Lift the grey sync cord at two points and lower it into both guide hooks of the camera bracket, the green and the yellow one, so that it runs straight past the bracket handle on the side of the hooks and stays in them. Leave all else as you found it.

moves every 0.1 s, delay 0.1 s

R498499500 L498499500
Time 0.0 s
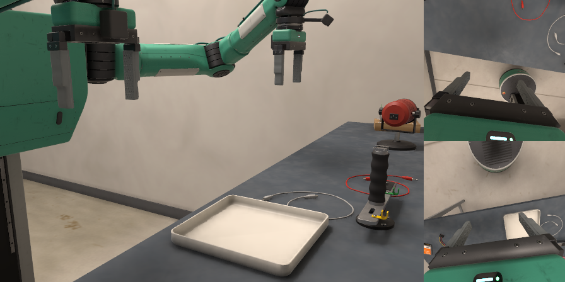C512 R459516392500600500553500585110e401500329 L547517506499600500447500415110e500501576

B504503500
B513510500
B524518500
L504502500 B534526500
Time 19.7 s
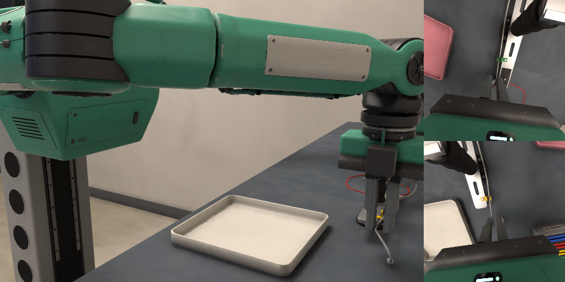C512 R556558378500600500585500448015e466494351 L586557425500600500415500552011e559503515

R498454501504500497517 L498455501500500500523
R498446501506500496500 L498446500e499475492
R499444500507500496508 L499444500501500500508e497472492
R498453499506500497500 L499453500e497477491
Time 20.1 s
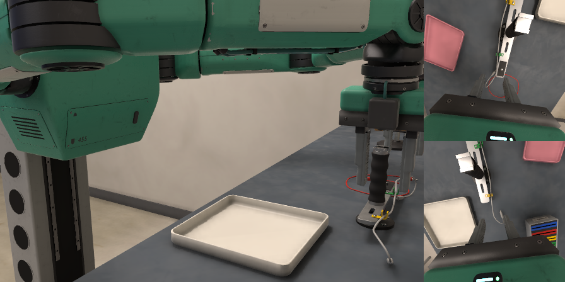C512 R556537378505600507585499448049e462485348 L586537425500600500415500552050e559492514

R499467500504500497500 L499467500
R500481501503500498500 L500482500
R499494501501500500500 L499494500
hold
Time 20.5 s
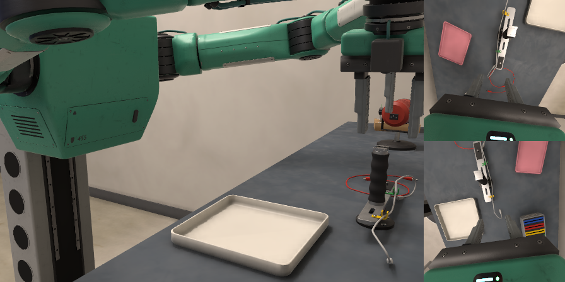C512 R556525378508599513585500448050e461482348 L586525425500600500415500552050e558488512

L499499501
hold
hold
hold
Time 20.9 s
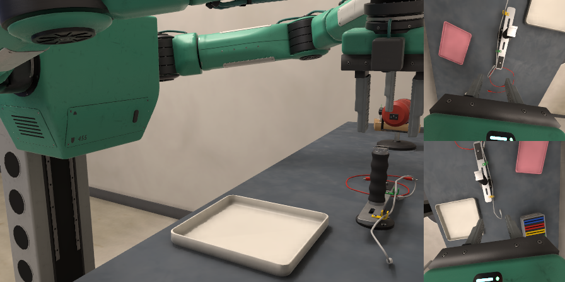C512 R556525378508599512585500448050e461482348 L586525425500600500415500552050e558488512

hold
hold
hold
hold
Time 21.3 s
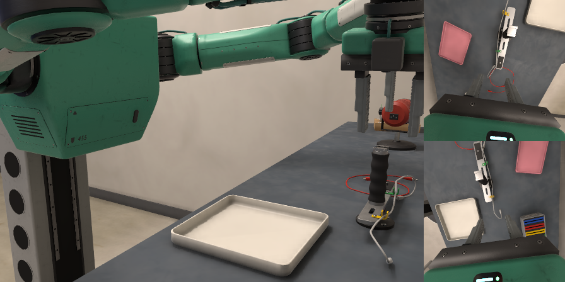C512 R556525378508599512585500448050e461482348 L586525425500600500415500552050e558488512

hold
hold
hold
hold
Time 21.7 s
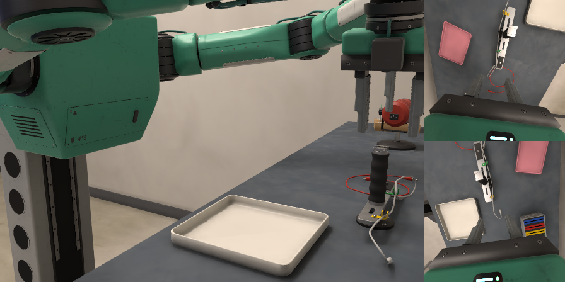C512 R556526378508599512585500448050e461482348 L586525425500600500415500552050e558488513

hold
hold
hold
hold
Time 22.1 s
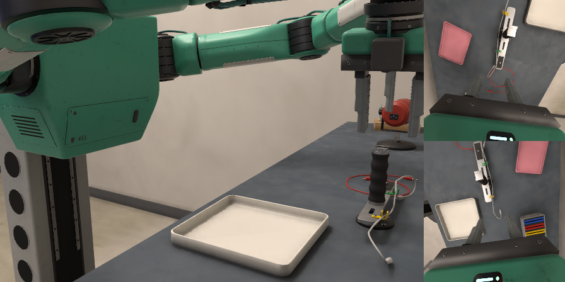C512 R556526378508599512585500448050e461482348 L586525425500600500415500552050e558488513

hold
hold
hold
hold
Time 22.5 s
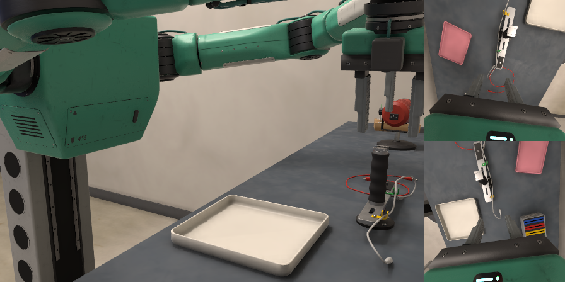C512 R556526378508599512585500448050e461482348 L586525425500600500415500552050e558488513

hold
hold
hold
hold
